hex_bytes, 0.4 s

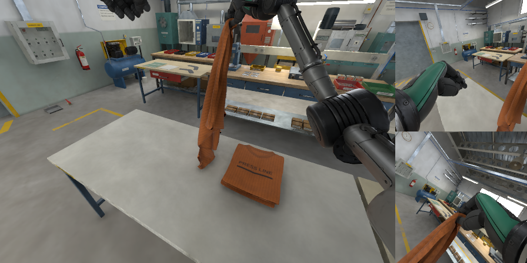R 120 8 707, -27 64 72, -21 -77 61, 0, tips 16 39 124, 22 52 126, 3 48 125, -13 47 121, -27 49 109. L -107 -21 382, 15 75 65, 64 43 -64, 0, tips 10 -52 120, 21 -42 121, 2 -57 128, -13 -50 122, -28 -53 110. Base. Head -11 36. Camera 713, 0 59 81, 100 0 0

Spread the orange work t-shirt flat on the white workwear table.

7977DC8DB7A787E789FFF8008008008008008008008008008008008008008008009089B38567BA85C6EEFEE8008008008117F8803800800800800800800800800800800800800800800
